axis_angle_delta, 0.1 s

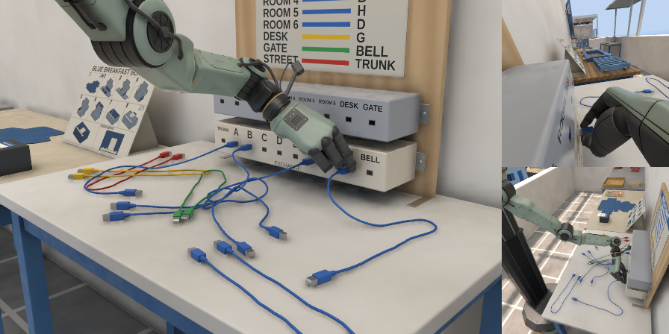R 771 136 80, 64 -11 -76, -21 -98 -3, 0, tips 12 48 145, 22 72 151, 8 54 75, -14 52 67. Base. Camera 50 -609 366, 53 80 -27, 83 -56 -2

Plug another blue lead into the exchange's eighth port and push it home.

position: 0.0 -0.3 -0.2; rotation: 0.17 -0.09 0.98 2.5; thumb: 1.2 3.1 -1.4; index: 0.7 -4.0 -2.1; middle: 0.0 0.0 0.0; ring: 0.0 0.0 0.0
base: 0.0 0.0 0.0
